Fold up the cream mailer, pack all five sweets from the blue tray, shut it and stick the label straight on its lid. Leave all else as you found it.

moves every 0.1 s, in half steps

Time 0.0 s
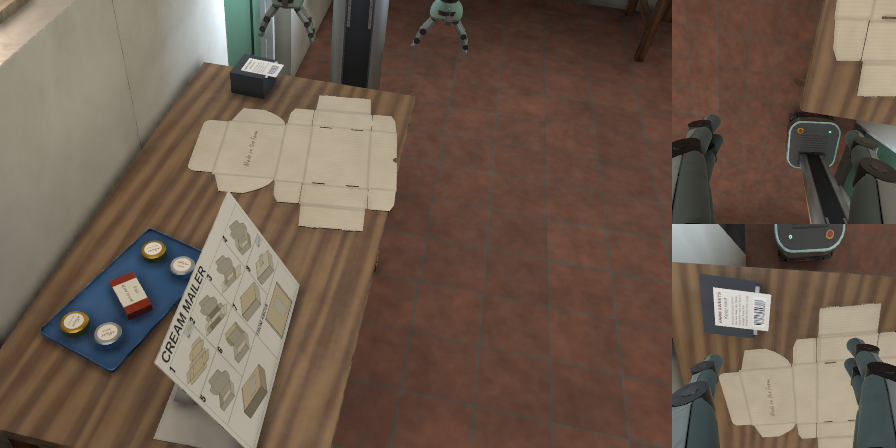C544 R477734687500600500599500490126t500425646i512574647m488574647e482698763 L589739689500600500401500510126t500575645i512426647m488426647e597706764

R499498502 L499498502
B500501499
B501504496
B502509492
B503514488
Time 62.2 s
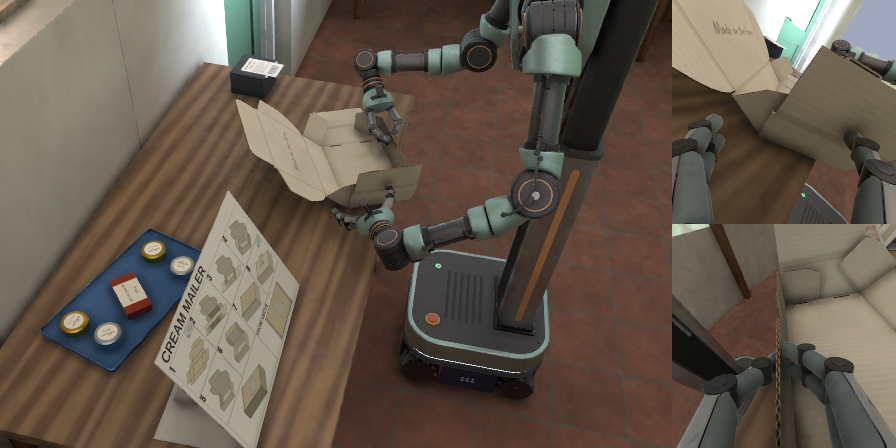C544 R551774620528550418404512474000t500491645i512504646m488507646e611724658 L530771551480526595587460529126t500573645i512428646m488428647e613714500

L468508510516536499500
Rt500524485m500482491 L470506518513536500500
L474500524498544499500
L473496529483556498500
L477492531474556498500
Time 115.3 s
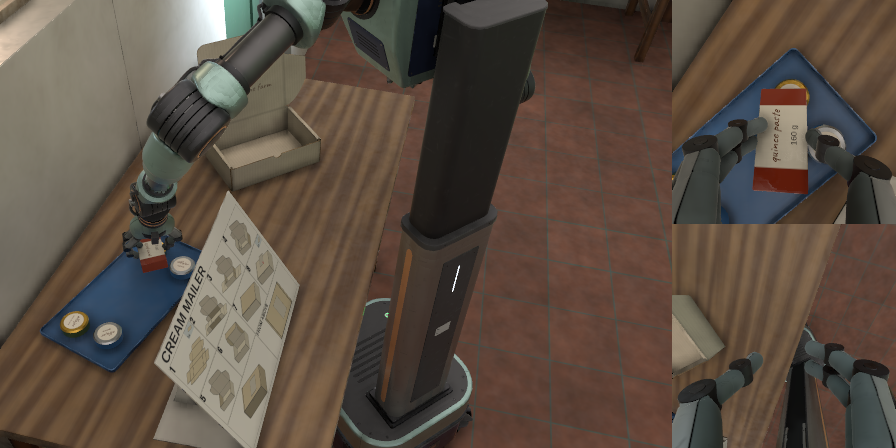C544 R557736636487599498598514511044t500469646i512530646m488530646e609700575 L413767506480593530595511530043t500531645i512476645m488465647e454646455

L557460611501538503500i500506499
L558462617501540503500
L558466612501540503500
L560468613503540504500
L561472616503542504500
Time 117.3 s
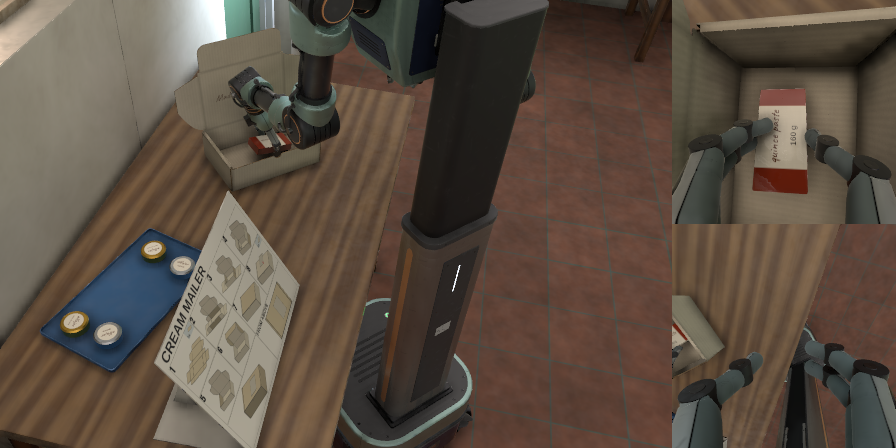C544 R557736636486599498598514511044t500469646i512530646m488530646e609700575 L470777616522593530552515416041t500531645i512481644m488465647e498699532

L496550495487500491500
L498526495491500495500
hold
hold
L501510494
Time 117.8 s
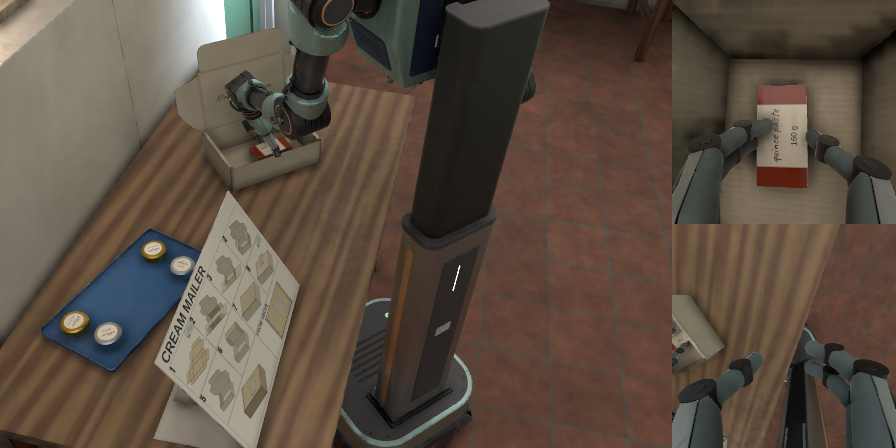C544 R557736636486599498598514511044t500469646i512530646m488530646e609700575 L469781616525593526552510415041t500531645i512481643m488465647e493698538

Lt500488497i500499501m500516497
L501506494t500495499i500500501m500507499
L501500494t500501500i500499500m500499500
L501498494t500502500i500498500m500498500
L501496494t500503500i500496500m500497500
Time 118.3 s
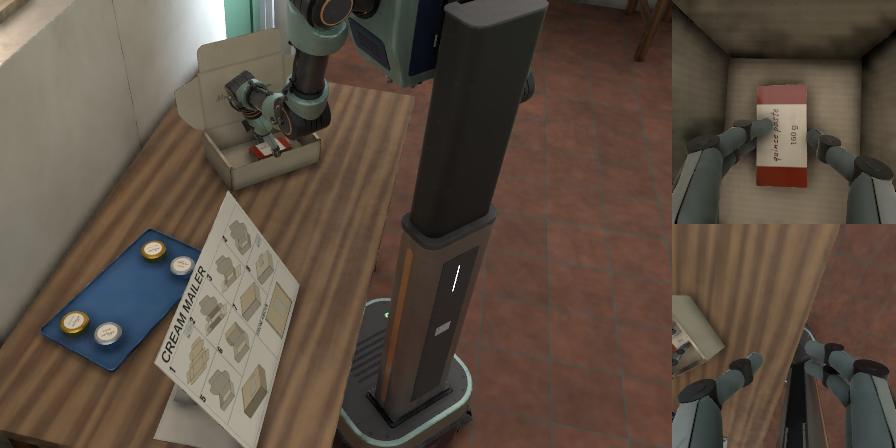C544 R557736636486599498598514511044t500469646i512530646m488530646e609701575 L469781616525594525553509415045t500533645i512480643m488463647e493698537

L501484494503500504500t500504500i500495501m500497500
L502468496508500506500t500510500i500483503m500490500
L502444496515500510500t500512500i500479503m500489500
L501422494523498512500i500481502m500493500
L483422464516488508500i500489501m500499500
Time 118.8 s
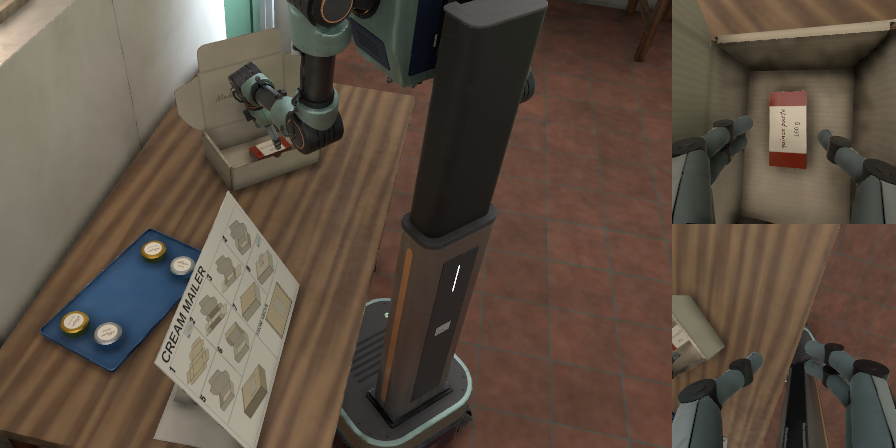C544 R557736636486599498598514511044t500469646i512530646m488530646e609700575 L469768615517591537553523418073t500545645i512458646m488453647e500700529

L458432426504474500500
L441444401498466495500t500501500i500497500
L435450391497464492500
L434458389497462492500i500499500
L434464389497460492500
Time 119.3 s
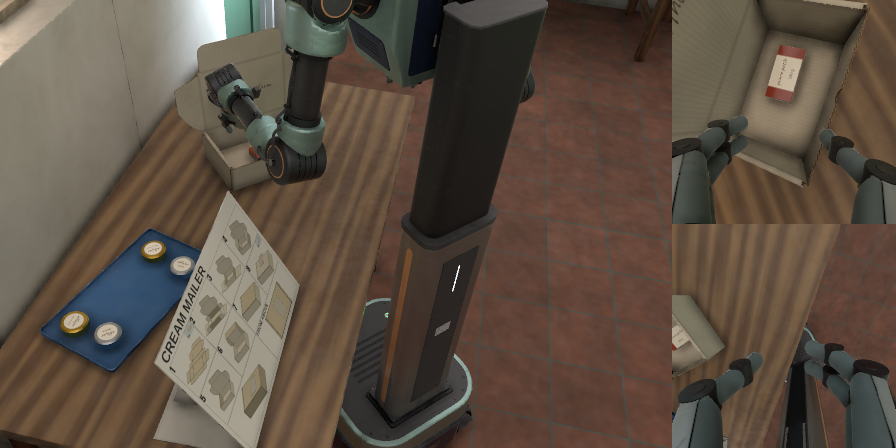C544 R557736636486599498598514511044t500469646i512530646m488530646e609700575 L453755589509591539576519438076t500547645i512454646m488454647e492700502

L434472389497460492500
L434480389497462492500
L434490389497462492500
L433498388497460492500
L435508391497460492500
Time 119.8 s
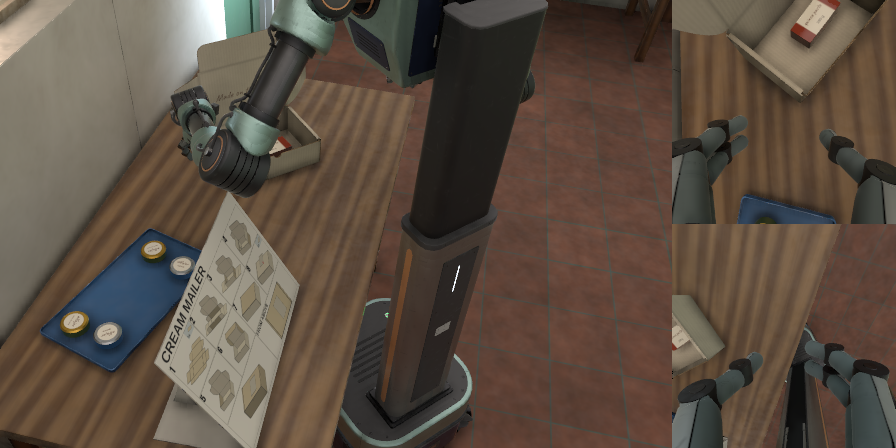C544 R557735636486599498598514511044t500469646i512530646m488530646e609700575 L435752560502592539594511468076t500547645i512454646m488454647e467678470

L435514391497462492500
L436524390497462492500
L437530392497462494500
L438538395497462494500
L439544398497464494500
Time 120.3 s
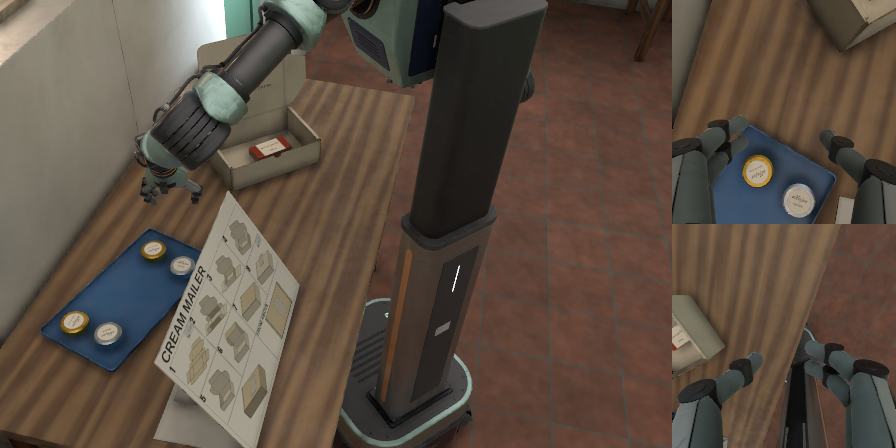C544 R557735636487599498598514511044t500469646i512530646m488530646e609700575 L418760532496593536600504502076t500547645i512454646m488454647e453654460

L440552399497464494500
L441556401497466494500
L464538436497478496500
L487514473498490499500
hold
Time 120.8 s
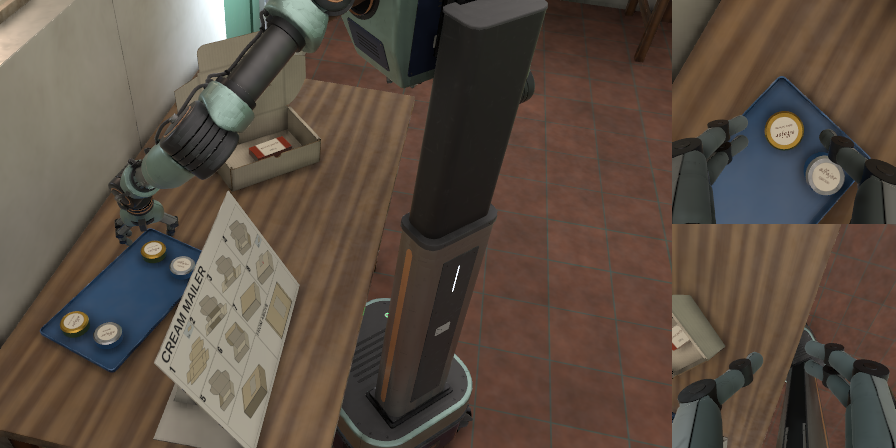C544 R557735635487599498598514511044t500469646i512530646m488530646e609700575 L408770515493594534597500522076t500547645i512454646m488454647e456659460

hold
hold
hold
L500530496
L498560495
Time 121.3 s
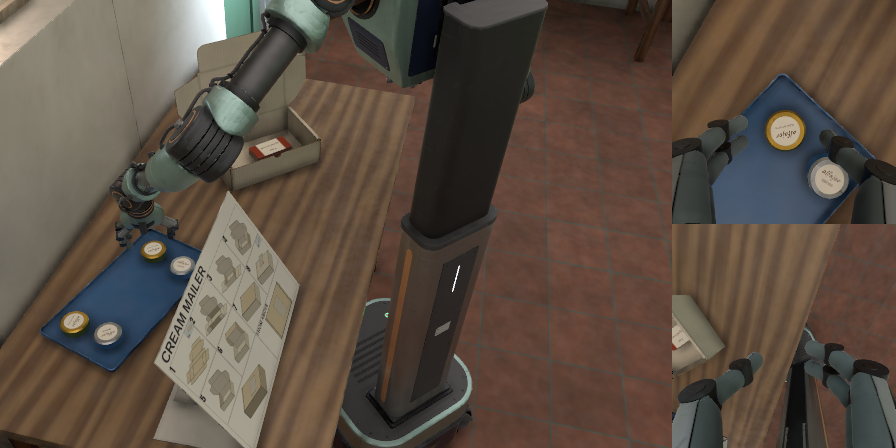C544 R557735636487599498598514511044t500469646i512530646m488530646e609700575 L408774515493594533597500522076t500547645i512454646m488454647e457661461

L503564499
L502546501
L502524501
L503506499
L503498499
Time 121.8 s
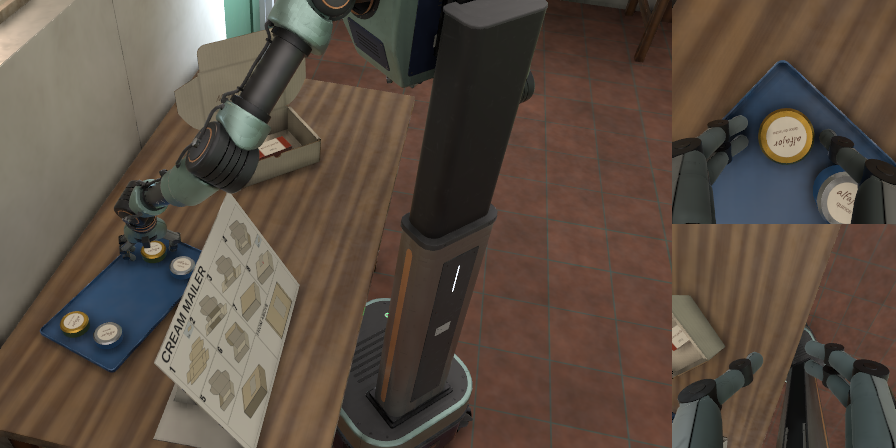C544 R557736636487599498598514511044t500469646i512530646m488530646e609700575 L408783515493594533598500522076t500547645i512454646m488454647e463673467

hold
Lt500495500i500505500m500504499
hold
Lt500495500i500505500m500505500
Lt500495500i500505500m500505500
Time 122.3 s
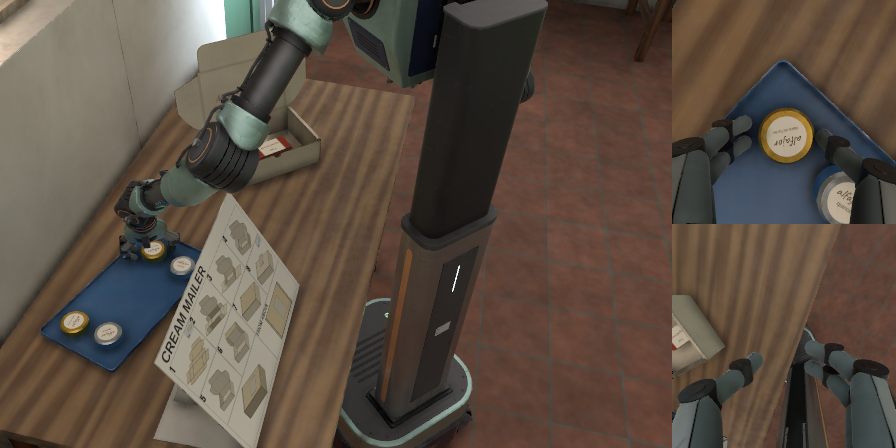C544 R557735636487599498598514511044t500469646i512530646m488530646e609701575 L408783515493594533598500522066t500542645i512459646m488458646e463673467

Lt500495500i500505500m500505500
Lt500495500i500505500m500505500
Lt500495500i500505500m500505500
Lt500495500i500505500m500505500
Lt500495500i500505500m500505500
Lt500501500i500500501m500505500
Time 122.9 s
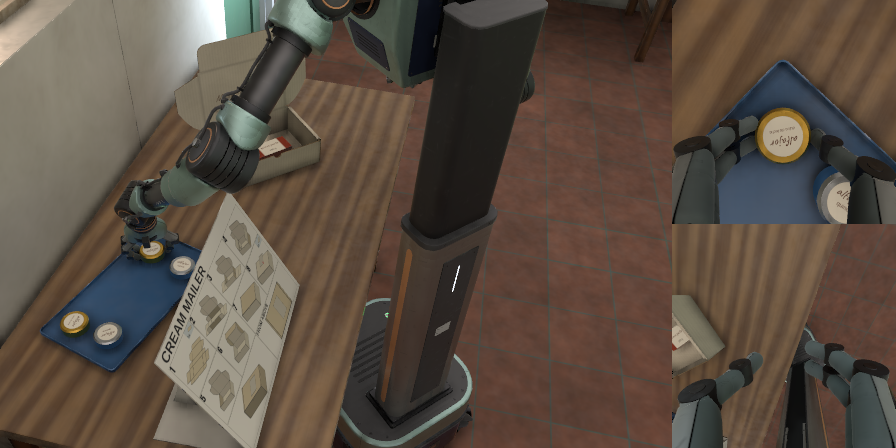C544 R557735636487599498598514511044t500469646i512530646m488530646e609700575 L408783515493594533598500522053t500536645i512465647m488466646e463673467

Lt500497500i500502500m500502500
Lt500490498i500507499m500506499
Lt500483496i500512497m500510498
Lm500511498
Lt500484497i500513498m500513498
Lt500485497
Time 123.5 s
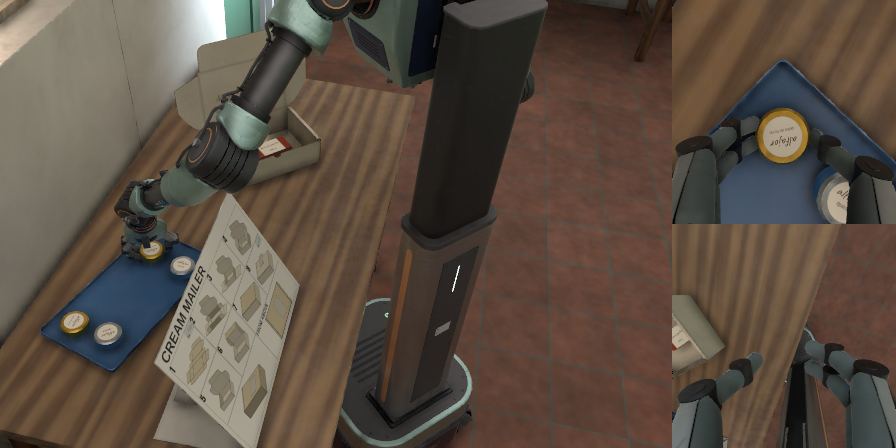C544 R557735636487599498598514511044t500469646i512530646m488530646e609701575 L408783515493594533598500522048t500532645i512467646m488467646e463673467

hold
hold
L503470499
L506444505500502500500
L529432540501514503500
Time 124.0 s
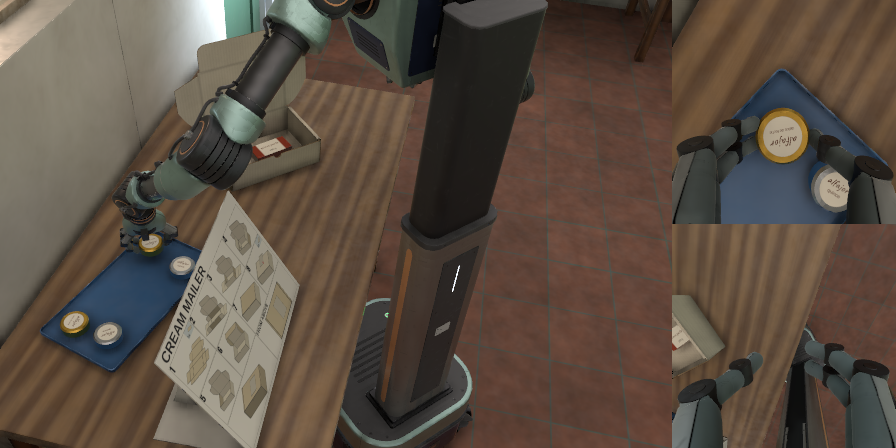C544 R557735636487599498598514511044t500469646i512530646m488530646e609700575 L408776516493594533598500521048t500532645i512467647m488467646e460668463

L554438578501528503500
L568440603503536504500
L568446606503536504500
L570452607503536504500
L572456608503538504500
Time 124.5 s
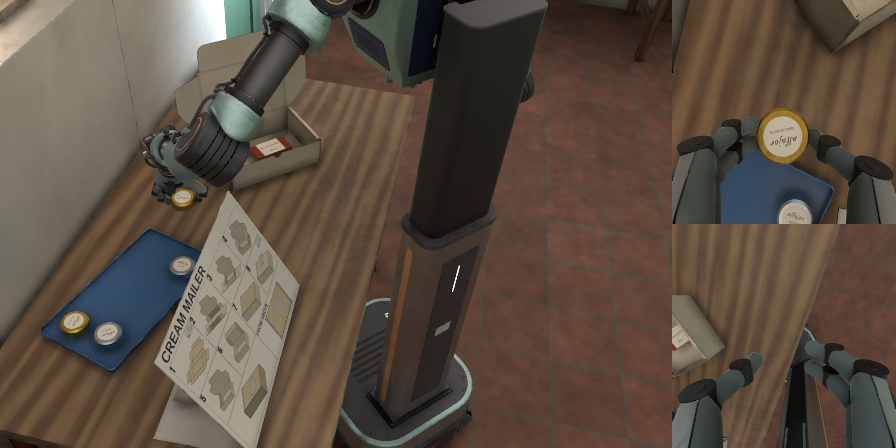C544 R557736636487599498598514511044t500469646i512530646m488530646e609701575 L425762543500593536599504490048t500532645i512467647m488467646e460665462

L571464610503538504500
L570470607503538504500
L573476611503540504500
L573482611503540504500
L574490613503538504500
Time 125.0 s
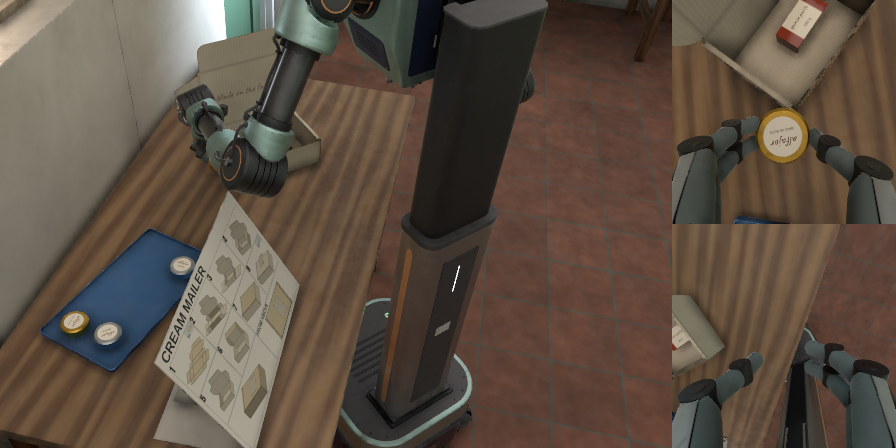C544 R557735636487599498598514511044t500469646i512530646m488530646e609701575 L444756571510593536589508456048t500532645i512467647m488467646e474687478

L574496613502538505500
L573504611502538505500
L574510613503540504500
L573520611501540503500
L570524607502538505500
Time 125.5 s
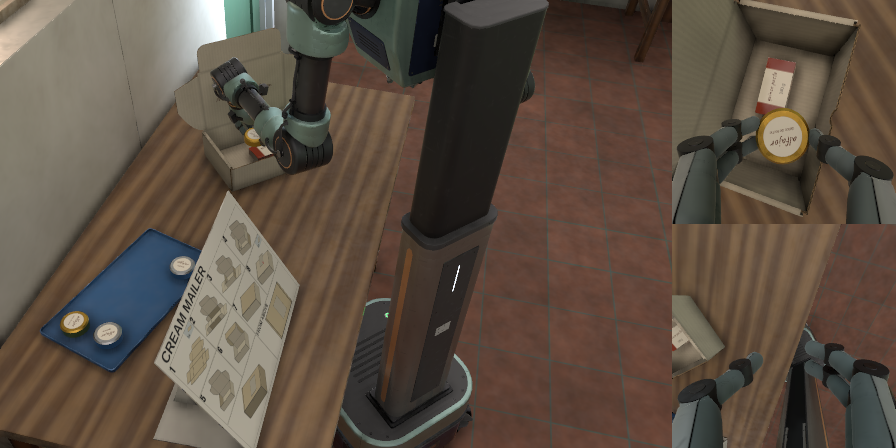C544 R557736636487599498598514511044t500469646i512530646m488530646e609701575 L463759601518593532568512428048t500533645i512468647m488467646e495701512

L572530608502538505500
L566538598501534503500
L542552563493522496500
L515566524484508492500
L498558499485500490500
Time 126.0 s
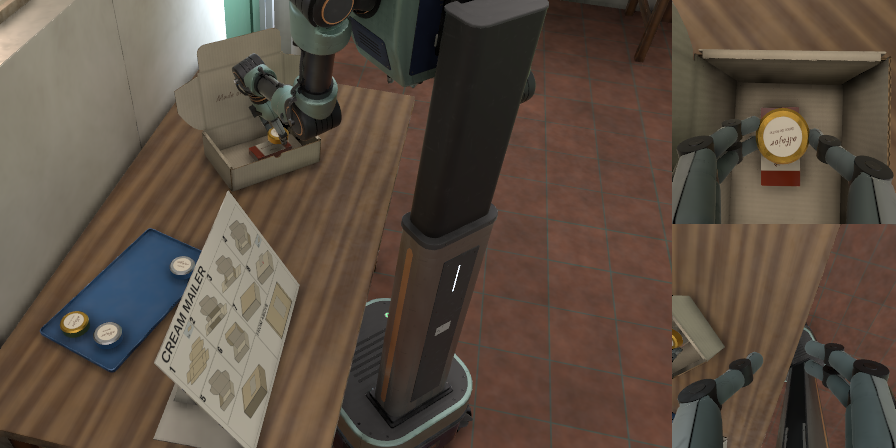C544 R557736636486599498598514511044t500469646i512530646m488530646e609700575 L474773618527594521552505415048t500532645i512468647m488467646e499698538

L496542495489498492500
L497520496
hold
hold
hold
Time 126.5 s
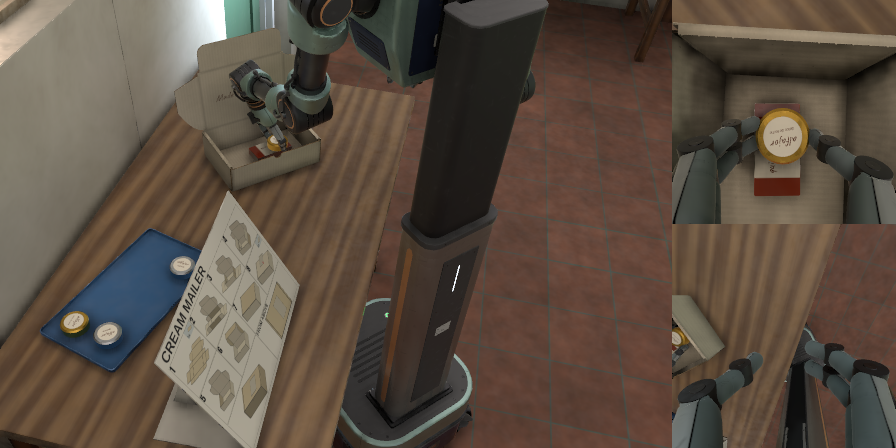C544 R557736636486599498598514511044t500469646i512530646m488530646e609700575 L474777618529594518553500415048t500532645i512468647m488467646e495697542

hold
hold
L499500497
hold
L499500497
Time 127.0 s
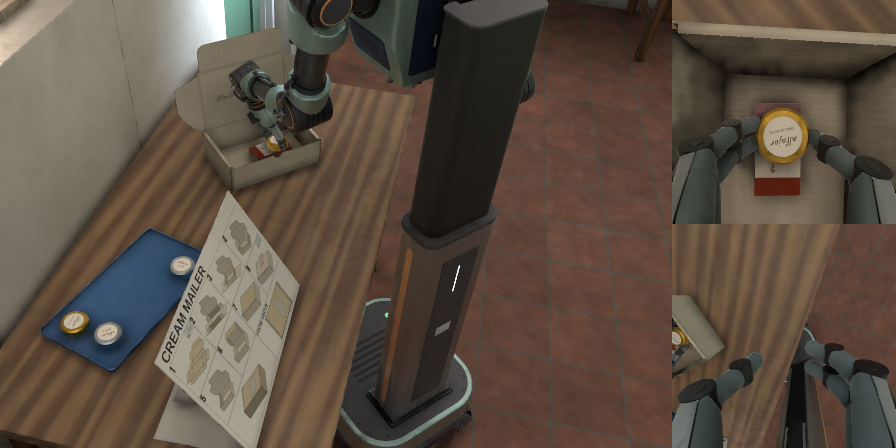C544 R557736636486599498598514511044t500469646i512530646m488530646e609700575 L474777618529594518553500415048t500532645i512468647m488467646e494697542

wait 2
Lt500492499i500506499m500506499
Lt500499500i500501500m500501500
Lt500501500i500498500m500498500
Lt500502500i500497500m500497500
Lt500503500i500496500m500496500
Lt500508500i500492500m500492500
Lt500512500i500489500m500490500
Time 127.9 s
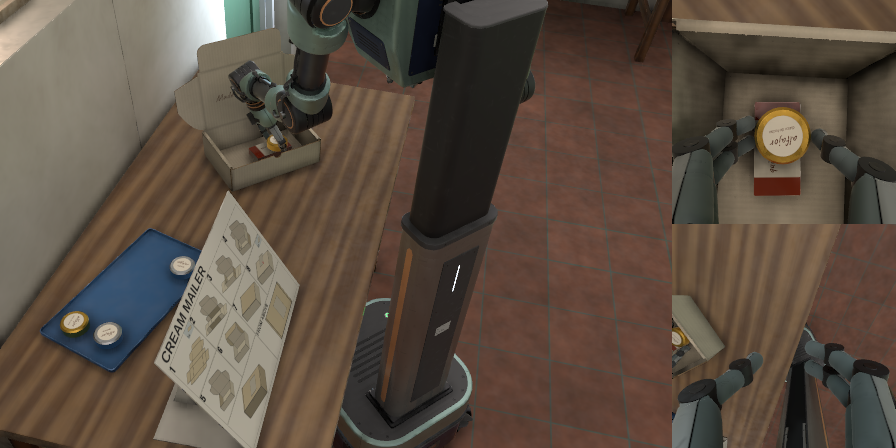C544 R557736636486599498598514511044t500469646i512530646m488530646e609700575 L473778617529594518553500415062t500539645i512460647m488460647e494697542

Li500492500
hold
Lt500502500
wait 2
L501490498502500501500
L502474496507500504500
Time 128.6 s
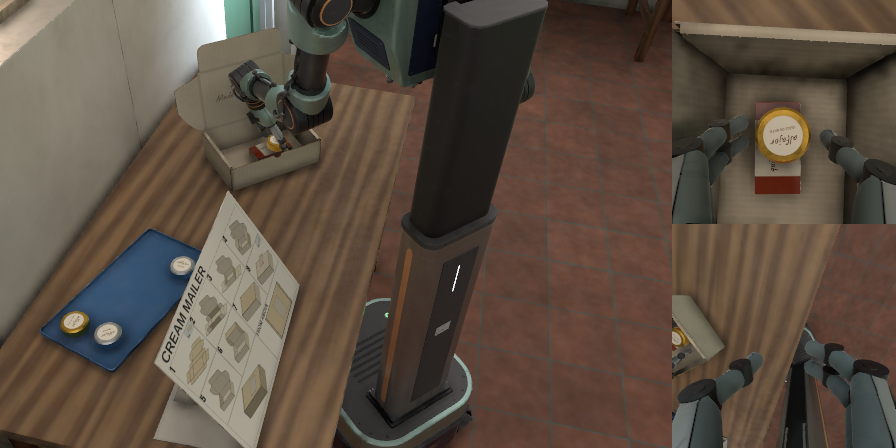C544 R557736636487599498598514511044t500469646i512530646m488530646e609700575 L473776618528594519553501415076t500547646i512455647m488454646e495697541

L502452496513500509500
L503426495520500513500
L493424471517504511500
L471442426508510506500
L454460390499514502500
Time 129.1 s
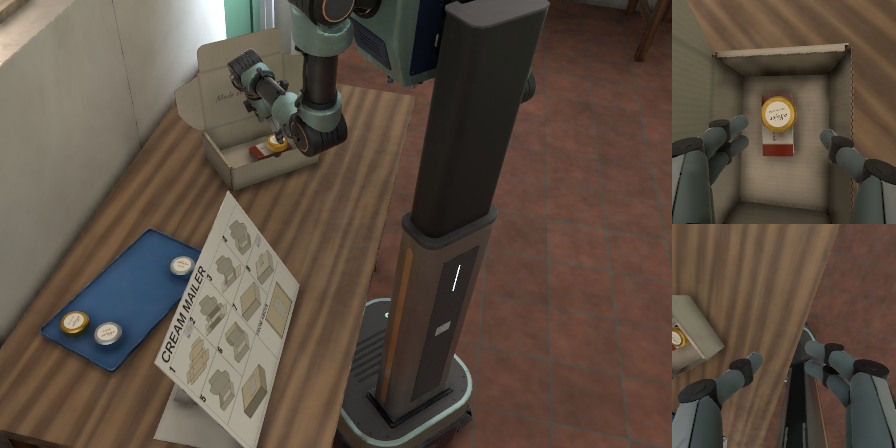C544 R557736636486599498598514511044t500469646i512530646m488530646e609700575 L470761608522593529549515414076t500547646i512455647m488454646e502700527

L447472377496516500500
L445478376494516499500
L448482375493516501500
L452486377493516501500
L451490375494516499500
